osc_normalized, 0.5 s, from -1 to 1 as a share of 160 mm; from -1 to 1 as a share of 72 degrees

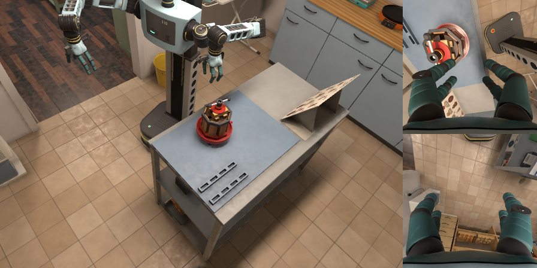R 553 -134 342, 0 0 -100, 0 100 0, 112, tips 19 -66 131, 19 66 131, -19 66 131, -19 -66 131. L 230 400 347, 1 1 -100, -52 -86 -2, 50, tips 18 33 131, 19 -33 131, -19 -33 131, -19 33 131. Base. Camera 1193 868 1285, -54 -27 -80, -54 83 9

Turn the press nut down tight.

[0.000, 0.000, 0.000, 0.000, 0.000, 0.000, -1.00, 0.000, 0.000, 0.000, 0.000, 0.000, 0.000, 0.000, 0.000, 0.000, 0.000, 0.000, 0.000, -0.009, -0.013, -0.001, 0.000, 0.000, 0.000, 0.11, 0.000, 0.000, 0.000, 0.000, 0.000, 0.000, 0.000, 0.000, 0.000, 0.000, 0.000, 0.000, 0.000, 0.000, 0.000]
